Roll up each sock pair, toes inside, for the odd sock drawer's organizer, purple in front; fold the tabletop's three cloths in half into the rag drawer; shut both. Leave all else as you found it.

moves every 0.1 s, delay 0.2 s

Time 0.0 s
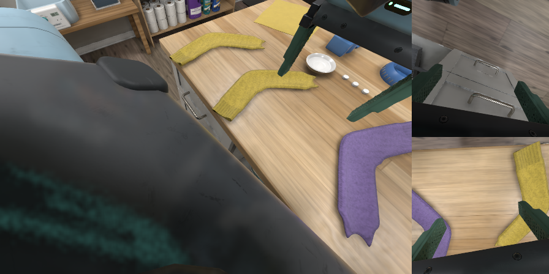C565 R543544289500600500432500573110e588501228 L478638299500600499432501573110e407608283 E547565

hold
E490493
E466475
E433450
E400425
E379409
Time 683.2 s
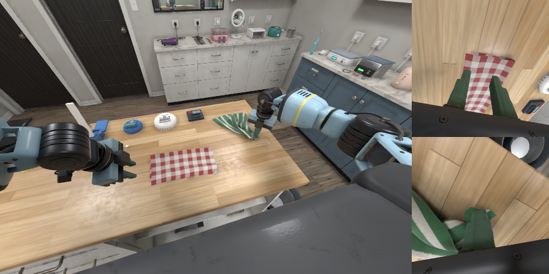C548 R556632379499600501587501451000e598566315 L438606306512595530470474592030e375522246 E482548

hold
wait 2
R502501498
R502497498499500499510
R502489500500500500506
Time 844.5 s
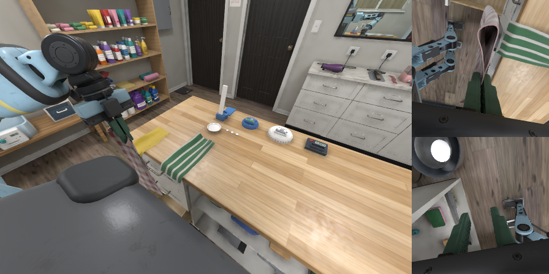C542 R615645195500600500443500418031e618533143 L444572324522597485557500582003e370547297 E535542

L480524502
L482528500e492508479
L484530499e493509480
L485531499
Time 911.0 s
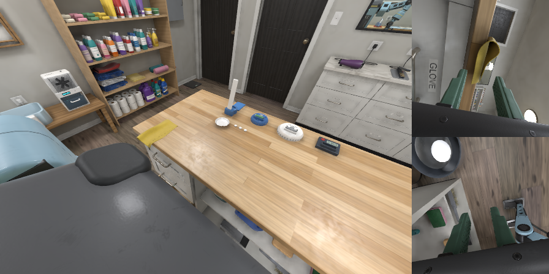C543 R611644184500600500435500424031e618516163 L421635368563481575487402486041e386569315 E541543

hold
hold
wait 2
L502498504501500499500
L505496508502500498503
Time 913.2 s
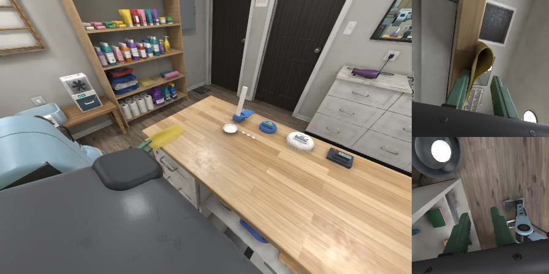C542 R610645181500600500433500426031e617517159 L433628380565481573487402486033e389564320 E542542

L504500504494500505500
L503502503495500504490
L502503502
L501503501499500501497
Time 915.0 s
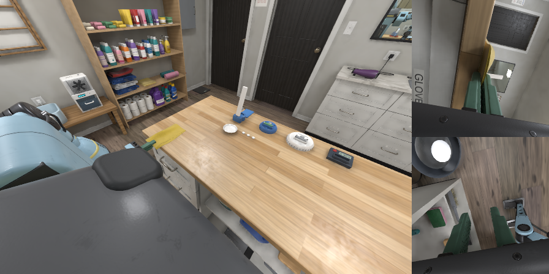C542 R610645181500600500433500426031e617517159 L435630383566506575504400505003e387552321 E542542

L506492506487500511500
L506491507487500511500
L507490508488500510500
L505494504486500512500
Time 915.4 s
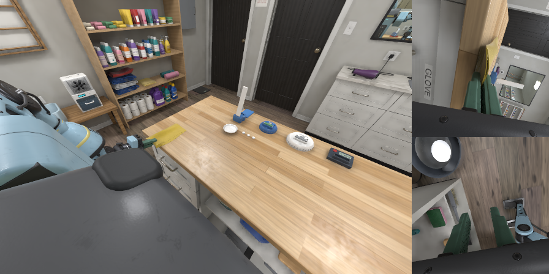C542 R610645181500600500433500426031e617517159 L436628384563531571520405523003e386541320 E542542

L504492504486500513500e499475493
L504490504486500513500
L504489504486500512500
L505489504486501512500
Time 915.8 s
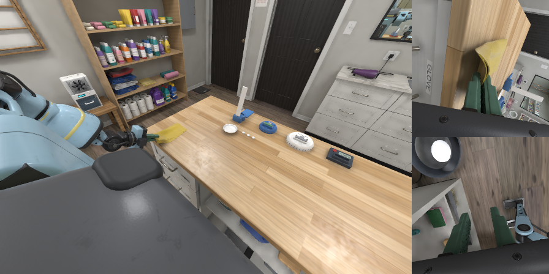C542 R610645181500600500433500426031e617517159 L439624387554557561538418543003e386527317 E542542

L505488505486500512500e496495494
L503488505487500513500e494503494
L503488503487500512500
L502485501487500511500
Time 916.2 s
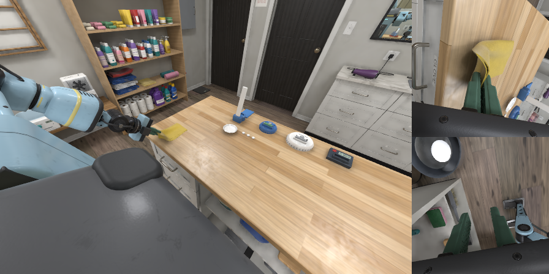C542 R610645182500600500433500426031e617517159 L441619389542577548551436558003e385525315 E542542

L501481500488500511500
L500479499488500511500
L500478498488500510500
L499478498488500510500
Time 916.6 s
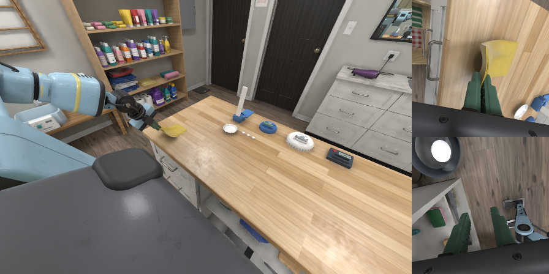C542 R610645181500600500433500426031e617517159 L441610389528590532560457568003e386524316 E542542

L498478497489500510500
L497478496490500509500e503510507
L495478493492500507500
L492480490494500505500
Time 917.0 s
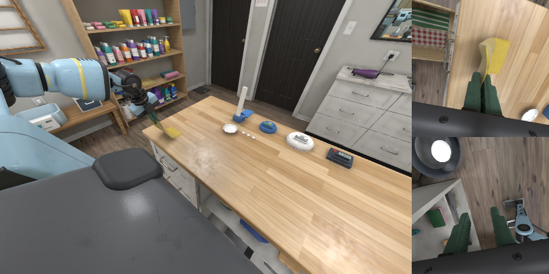C542 R610645181500600500433500426031e617517159 L441600388515597516565478573003e387527319 E542542

L491481487496500504500
L490481486497500503500
L489482486497500503500
L489483486496500503500
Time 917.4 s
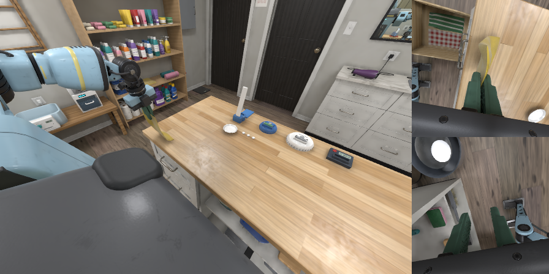C542 R610645181500600500433500426031e617517159 L438593384510599511566486574003e387524318 E542542

L489484485496500503500
L488491482
L487500479498500501500
L486507477498500501500
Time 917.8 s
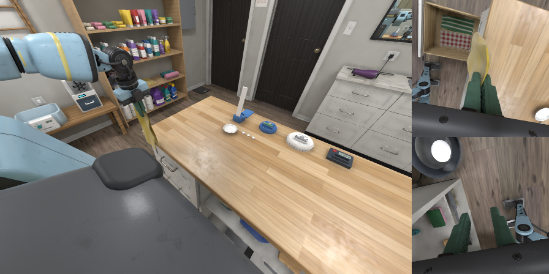C542 R610645181500600500433500426031e617517159 L432586376505600506566492575003e386514311 E542542

L486512476498500502500
L486514476
L487515476499500501500
L490519478
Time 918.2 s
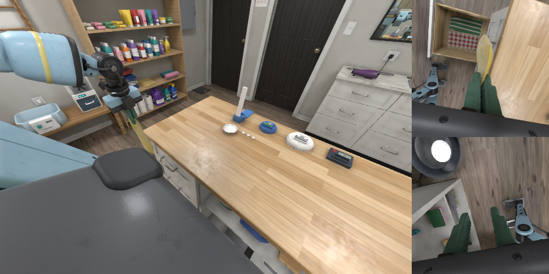C542 R610645181500600500433500426031e617517159 L426590366503600504566495575003e383509303 E542542

L493525481499500501500
L496529484
L497532485499500501500
L498533485499500501500e499508506
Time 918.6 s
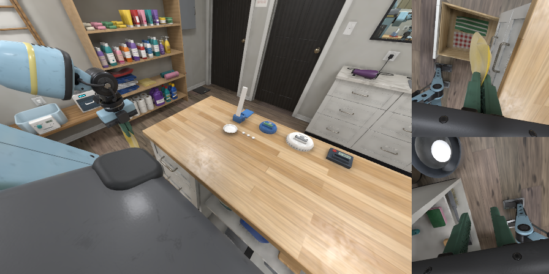C542 R610645182500600500433500426031e617517159 L423598358503600503566496575003e383507300 E542542

L499532485
L500533486499500500500
L499533486499500501500
L499533485499500501500
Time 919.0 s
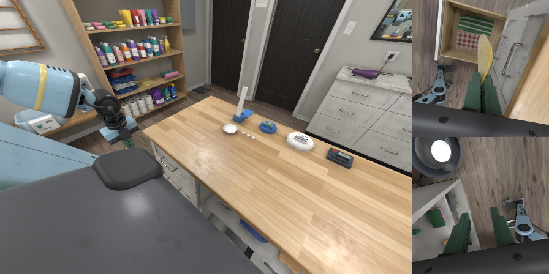C542 R610645181500600500433500426031e617517159 L422615351502600501566498575003e383511304 E542542

L499532485
L499532484
L499531484
L500531483499500500500
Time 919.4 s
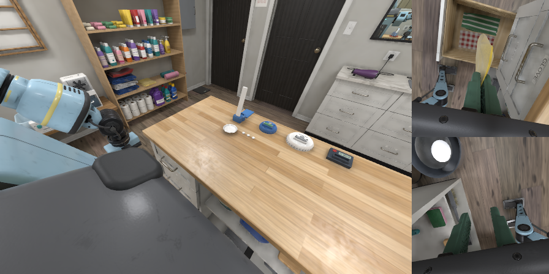C542 R610645181500600500433500426031e617517159 L422629344501600501566499575003e384516309 E542542

L501532482
L501531482
L500531481
L501530482
